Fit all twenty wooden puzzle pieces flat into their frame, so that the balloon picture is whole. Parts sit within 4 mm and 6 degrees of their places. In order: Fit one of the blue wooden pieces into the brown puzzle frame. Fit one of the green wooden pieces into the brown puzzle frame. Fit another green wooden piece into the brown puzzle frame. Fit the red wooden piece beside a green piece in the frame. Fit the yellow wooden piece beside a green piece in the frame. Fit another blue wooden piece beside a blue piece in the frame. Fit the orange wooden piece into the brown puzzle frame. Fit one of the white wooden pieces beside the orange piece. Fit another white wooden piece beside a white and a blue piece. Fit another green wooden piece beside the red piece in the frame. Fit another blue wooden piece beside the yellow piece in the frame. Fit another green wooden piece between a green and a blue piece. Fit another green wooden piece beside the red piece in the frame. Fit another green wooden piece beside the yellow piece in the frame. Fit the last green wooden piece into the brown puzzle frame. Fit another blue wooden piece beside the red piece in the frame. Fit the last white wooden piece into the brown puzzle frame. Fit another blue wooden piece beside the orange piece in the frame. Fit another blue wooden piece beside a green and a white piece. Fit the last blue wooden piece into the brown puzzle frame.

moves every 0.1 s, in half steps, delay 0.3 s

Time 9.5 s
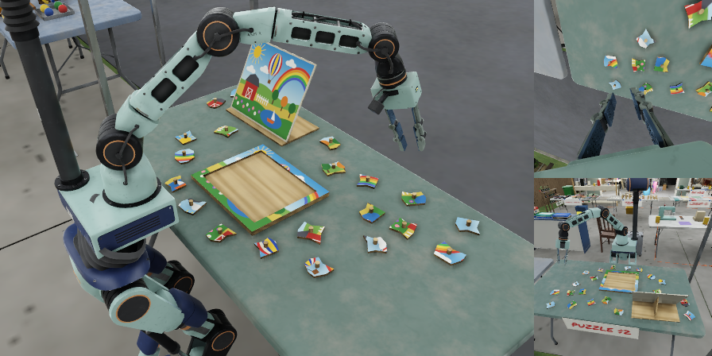C537 R582681517535594503417530547035e470607517

R447506561512520504500
R432508577513524505500e450464537
R421508589515528507500
R416508593517530507500
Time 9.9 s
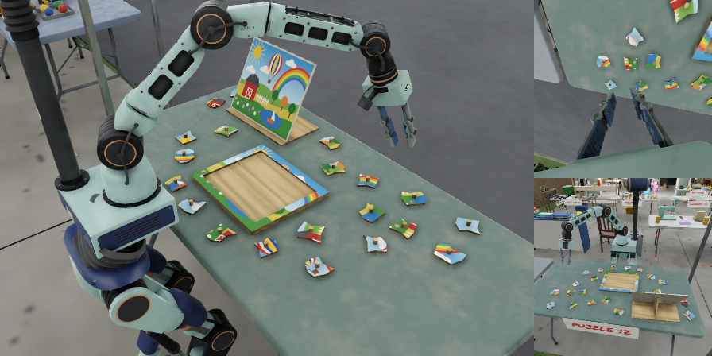C537 R574682526534594505422525557035e464602521

R416510593518530509500
R416510593517530510500
R415510595517530510500
R414510594517530510500
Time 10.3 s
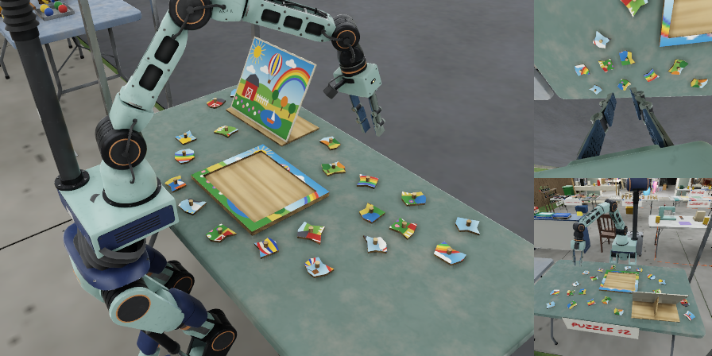C537 R557684546531594510436514575035e451594528

R416510593515530511500
R417510591515530511500
R417508594516530513500
R416508593516530513500
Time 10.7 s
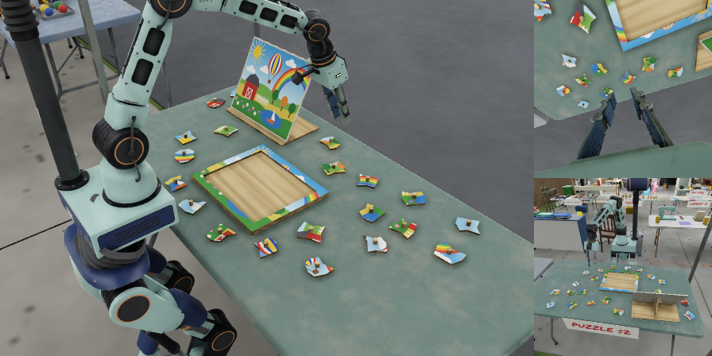C537 R539686566528595514454500589035e440589532

R415510595515530511500
R414510594515530511500
R416510593516530513500
R416508593515530514500
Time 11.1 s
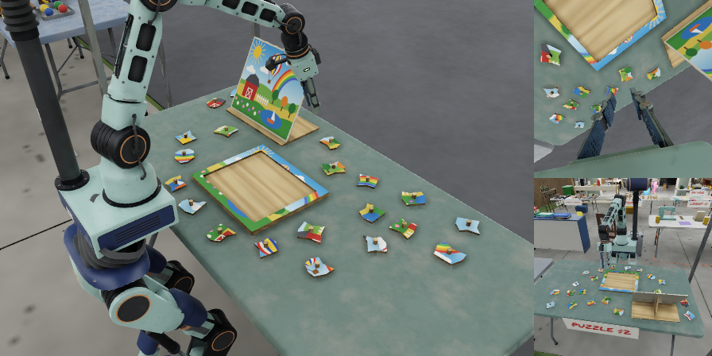C537 R521688587525595520476486596035e432587536

R414510594515532514500e469504529
R414510594515530514500
R414510594515530514500
R419508593513530515500
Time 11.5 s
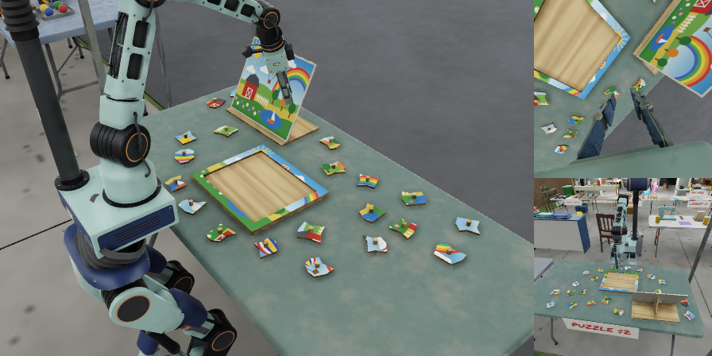C537 R503690608521595525501474597035e425587541

R416510593513530515500
R414510594513530515500
R417510591513530515500
R417508594513530515500
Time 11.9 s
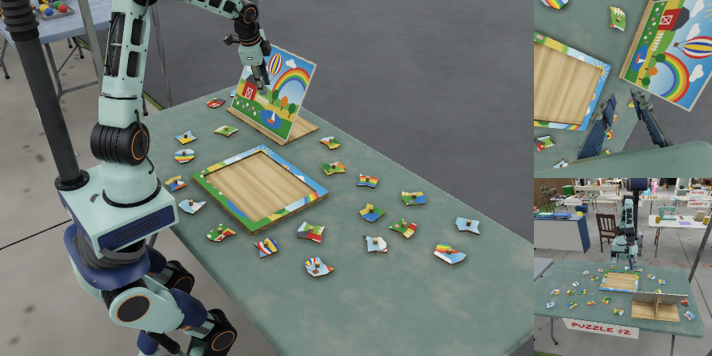C537 R485692629517594530526466591035e419589548

R416508593513530515500
R414508594511530516500
R414510594513530518500
R416510593513528518500
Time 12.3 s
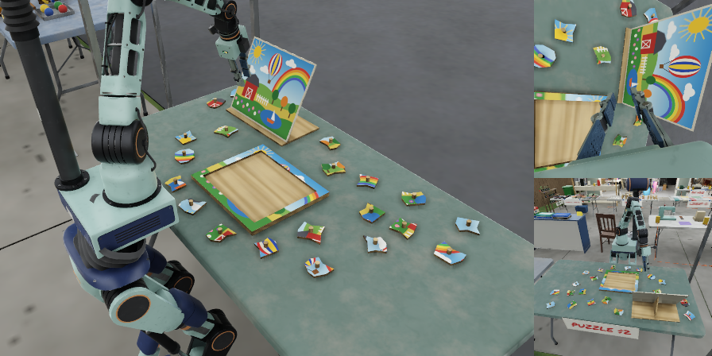C537 R467694649515593535549463579035e413594557

R416508593513528518500
R417510591511528516500
R421510589510528518500
R427508580510526518500
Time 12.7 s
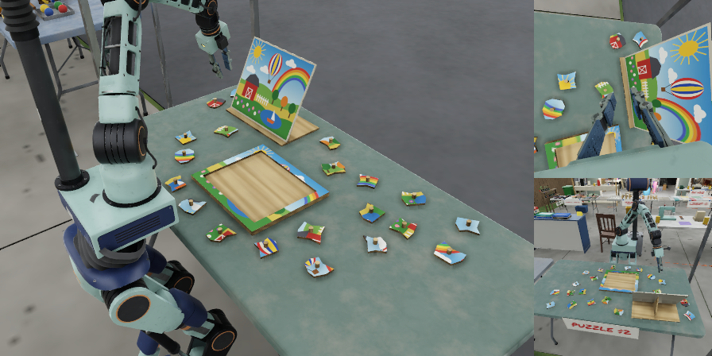C537 R449696670511591540570465562035e406601568

R441506566509520513500
R458504549507514510500
R471502532505510507500
R485502517
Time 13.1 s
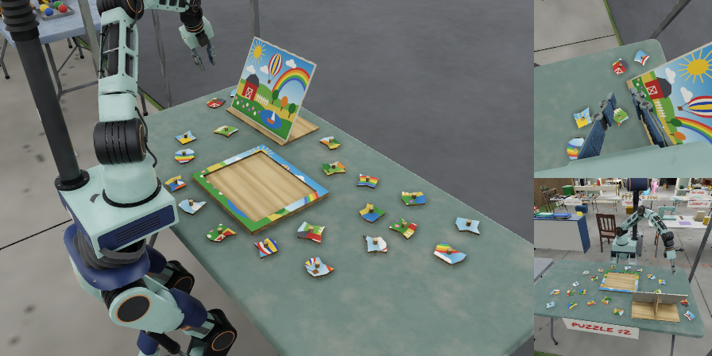C537 R433698688508590543584471545035e400611577

R495500506503502501500
hold
hold
hold
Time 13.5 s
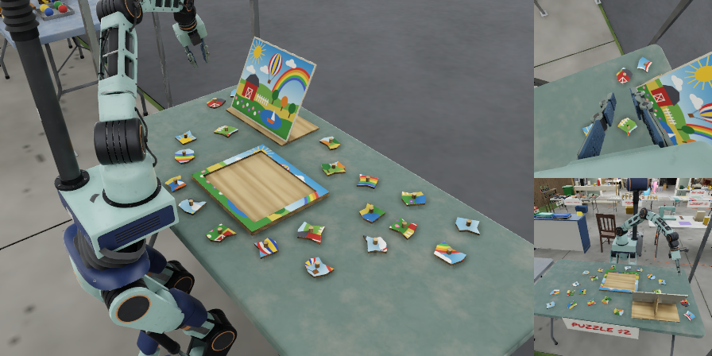C537 R429698692508589545587472541035e398614580

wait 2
R504496485496494498500
R507492468494486495500e500482486
R510486447489476491500e502470474
R513482430485468489500e508460465
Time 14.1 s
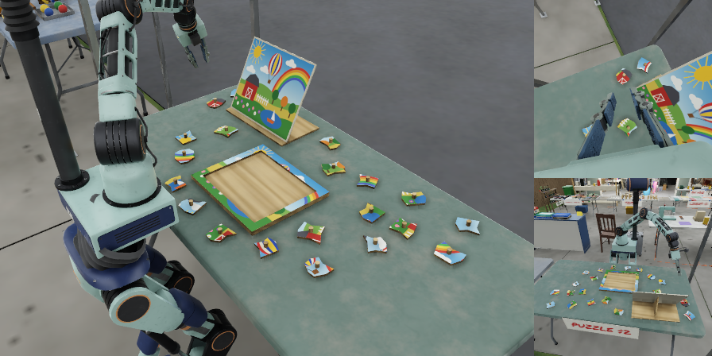C537 R430698692508589545587472541035e399613579

R519478411481458487500
R522476395477450484500
R523474386475446485500
R523472382475444485500
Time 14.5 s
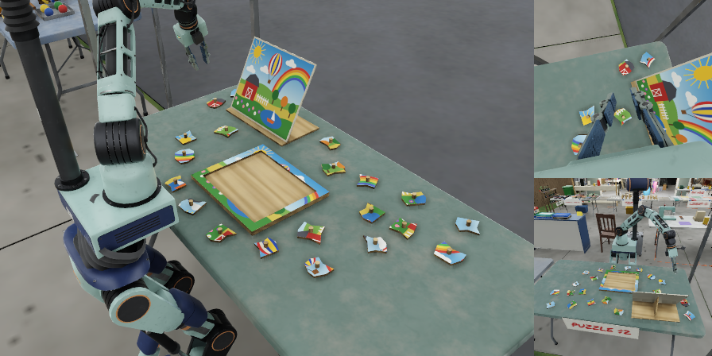C537 R432695679506592538575470560035e400605571

R524472384475444488500
R522472385474444491500
R523474386474444494500
R524474388475444495500
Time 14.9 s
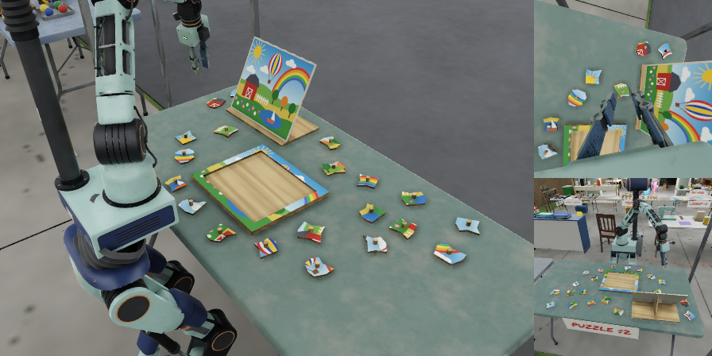C537 R436689655504597524541476588035e404594558

R520476403479452498500
R515480419483460500500
R511486439486470500500
R510492459488480501500
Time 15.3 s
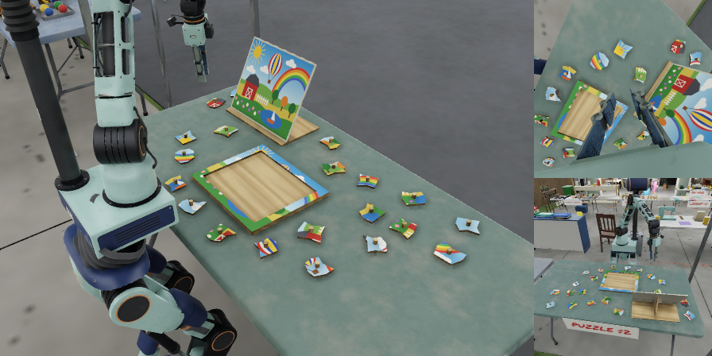C537 R441684631501600509501491600035e408587546

R506496481493490500500
hold
hold
R500500500
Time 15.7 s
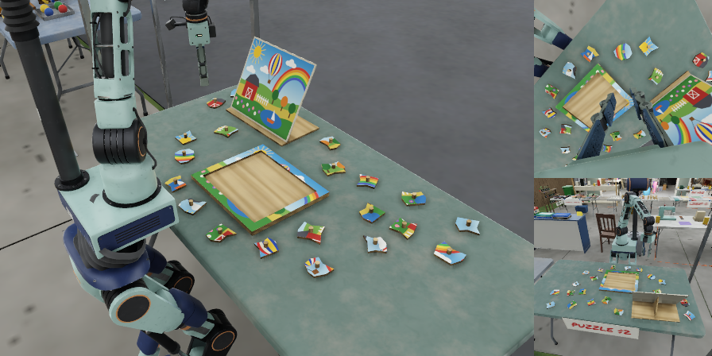C537 R443681619500600501481499598035e409585541

hold
hold
R515504497500506500500
R533506492502516499500
R556510486502528499500
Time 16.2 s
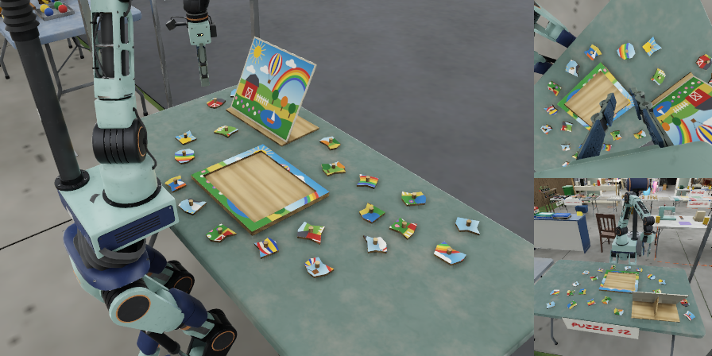C537 R443681619500600500481500598035e409585542

R575512482503538498500
R596516480504548495500
R609518475504554495500
R618520474505558497500
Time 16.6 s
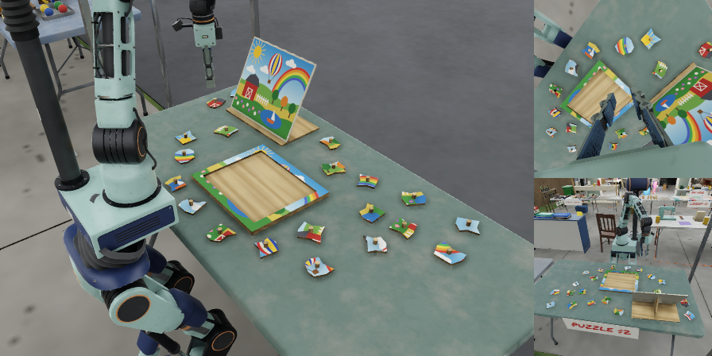C537 R452682616501600501496499600035e411586543

R622522472505560497500e527518532
R619520471507560495500e528522534
R618520474507558495500
R619520471508558497500
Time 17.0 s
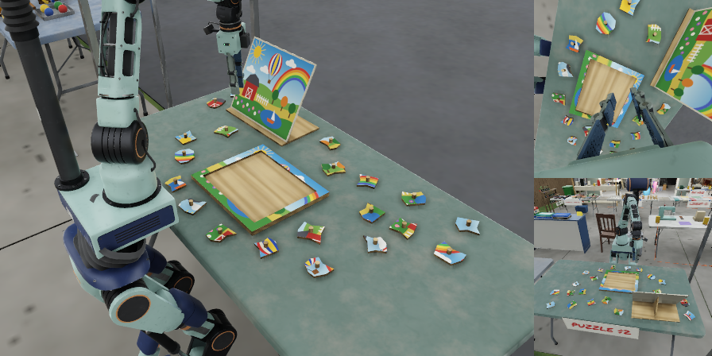C537 R476686611504600503537496593035e417589548

R622522472509560496500
R620520473509560496500
R618520474510558498500
R619520471510558498500
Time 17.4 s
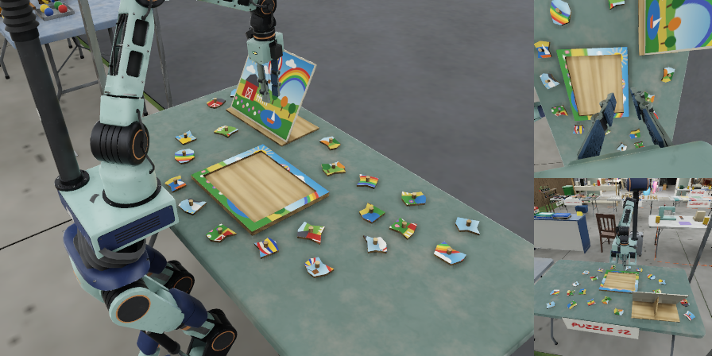C537 R501691604507600505573491567035e427596556

R614520472510558498500
R602518478509550499500
R584514481509540499500
R563510485506532498500
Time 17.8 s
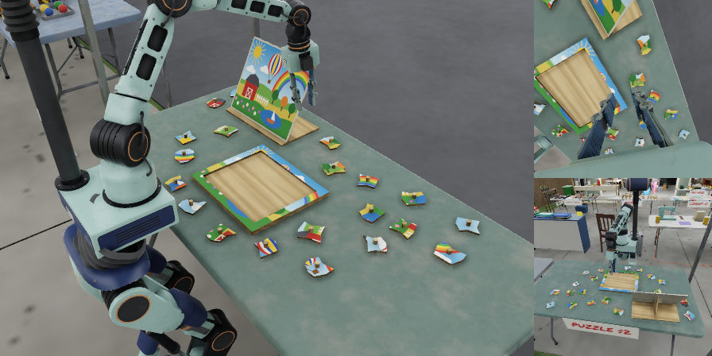C537 R527695597511599507595487528035e442606561

R540506491505522497500
R520504498
hold
hold
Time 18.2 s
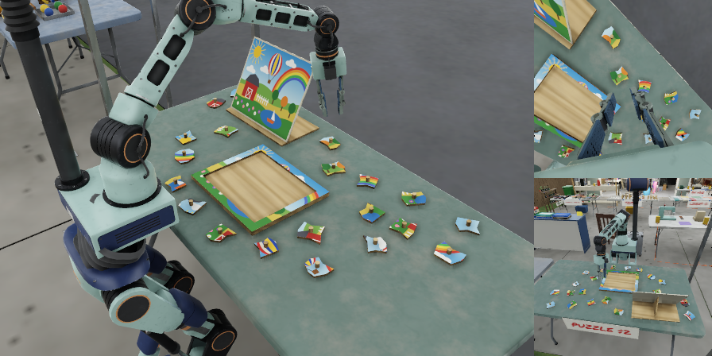C537 R544698593514599509599486500035e452613561

R498500501500500500500
hold
hold
R485504506500498500500
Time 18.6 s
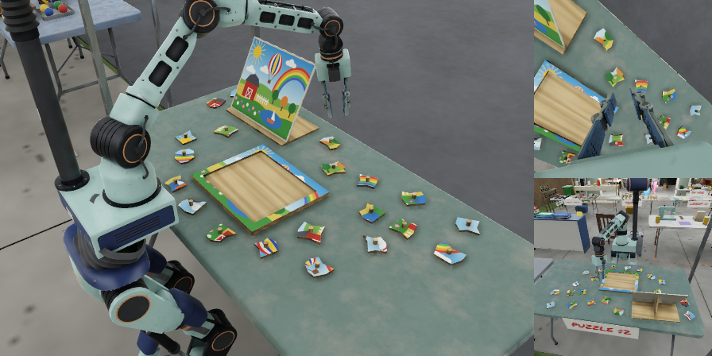C537 R545698593515598509599485497035e452614561

R469510514498494501500
R447516525497488499500
R428522533496484501500
R409526541496480501500
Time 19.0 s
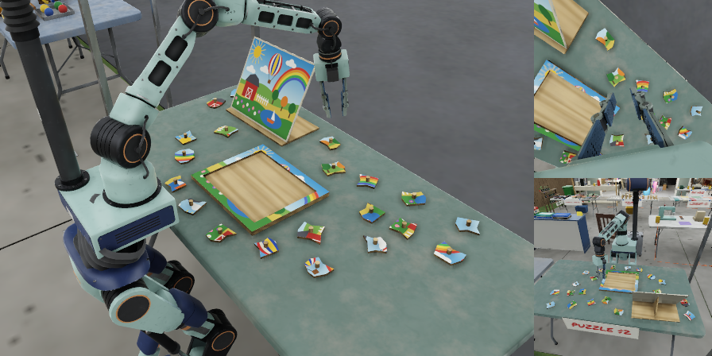C537 R542699594514599509599486499035e450612562

R397532547494478502500
R389534548494476502500
R387536552494476502500e437486517
R391534549495476503500e442492518
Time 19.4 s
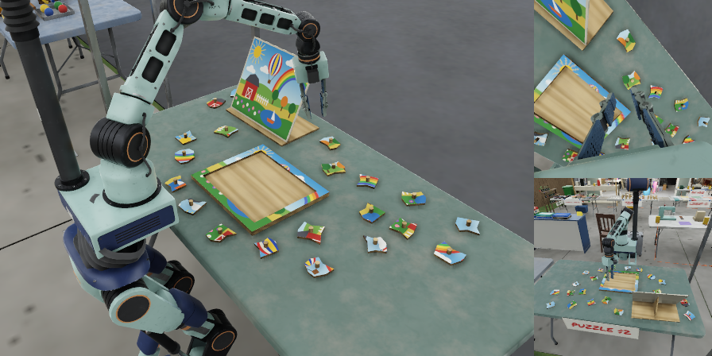C537 R524705603513599508598486513035e438607565

R387536552495476503500e447494515
R388536549495476503500e449498511
R388536549495476503500
R386536550495476503500
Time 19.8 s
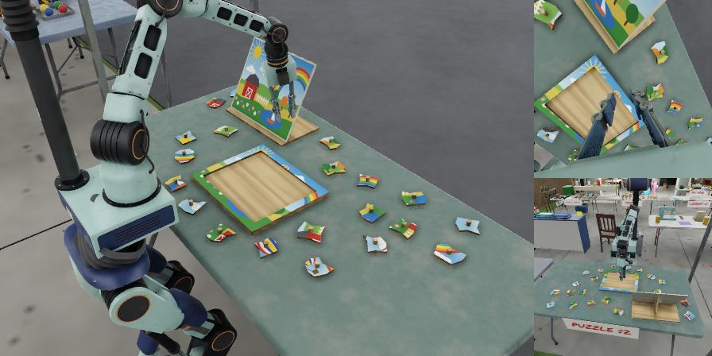C537 R500713614510599506594488532035e425605568

R389534550495476503500
R388534549495476503500
R388536549498476504500
R386536550498476504500
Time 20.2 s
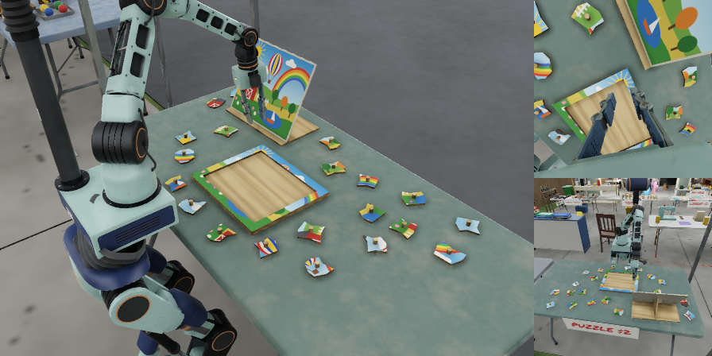C537 R476720625507600504587491548035e415606571

R391534549498476504500
R387536552495474503500
R389534550498474504500
R386536550498476504500
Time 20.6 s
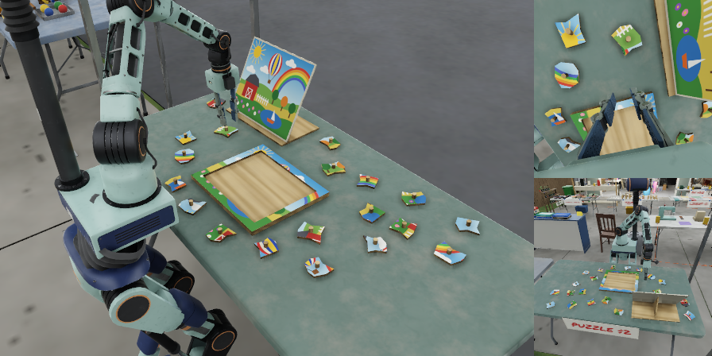C537 R452728637504600503577495564035e406609575

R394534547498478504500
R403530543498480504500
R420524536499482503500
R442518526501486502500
